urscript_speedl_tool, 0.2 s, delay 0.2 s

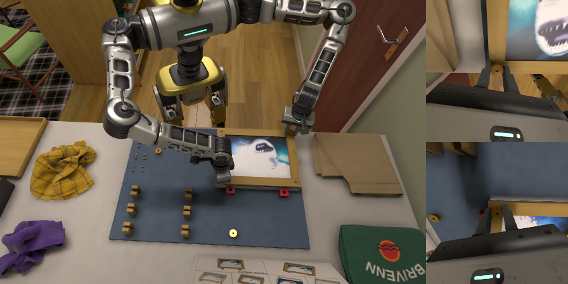R 22 852 364, 0 100 0, -20 0 98, 25. L 317 852 563, 0 100 0, -97 0 26, 26. Base. Camera 1726, 0 86 52, 100 0 0

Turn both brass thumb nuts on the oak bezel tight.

speedl(in_tool([-0.001, 0.001, 0.000, -0.01, -0.01, -0.49]), a=5) # right
rq_move(162) # right
speedl(in_tool([0.000, 0.000, 0.000, 0.01, 0.00, -0.49]), a=5) # left
rq_move(161) # left
set_base([0.000, 0.000, 0.00])
